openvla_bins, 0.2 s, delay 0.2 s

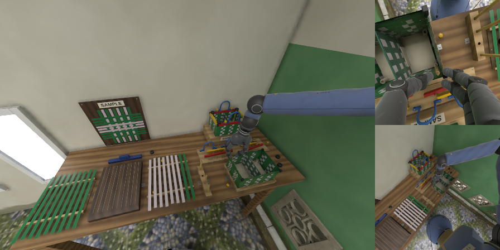R 297 186 802, -9 79 60, -99 -15 6, 19, tips 0 -21 176, 15 21 178, -15 20 178. Base. Camera 826, 0 -76 -65

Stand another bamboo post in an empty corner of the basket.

116 129 113 130 113 116 33 128 128 128 128 128 128 128 128 128 128 128 128
